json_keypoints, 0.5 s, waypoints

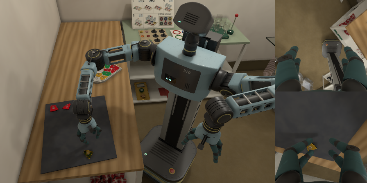R 534 -250 71, 1 9 -100, -95 32 2, 40, tips 19 -28 131, 19 28 131, -19 28 131, -19 -28 131. L 406 246 285, 0 0 -100, 0 -100 0, 112, tips 19 66 131, 19 -66 131, -19 -66 131, -19 66 131. Base. Camera 912 262 995, -60 -38 -70, -57 82 4
{"right": {"points": [533.1, -260.9, 190.2, 563.0, -260.0, 70.1, 505.8, -240.7, 71.2], "thumb": [18.8, -28.2, 130.9], "index": [18.6, 28.3, 131.1], "middle": [-18.6, 28.2, 130.9], "ring": [-18.6, -28.0, 131.2]}, "left": {"points": [405.7, 245.7, 404.9, 405.6, 179.9, 284.8, 405.6, 311.6, 284.9], "thumb": [18.6, 66.1, 131.0], "index": [18.6, -66.1, 131.0], "middle": [-18.6, -66.1, 131.0], "ring": [-18.6, 66.1, 131.0]}, "base": [0.0, 0.0, 0.000]}

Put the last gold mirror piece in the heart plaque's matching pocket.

{"right": {"points": [595.8, -216.2, 165.7, 626.3, -222.9, 46.0, 573.2, -194.8, 45.9], "thumb": [18.8, -27.7, 131.1], "index": [18.6, 28.1, 131.2], "middle": [-18.6, 28.2, 130.8], "ring": [-18.6, -28.3, 131.3]}, "left": {"points": [405.6, 246.7, 404.9, 405.5, 180.8, 285.0, 405.5, 312.5, 284.9]}}
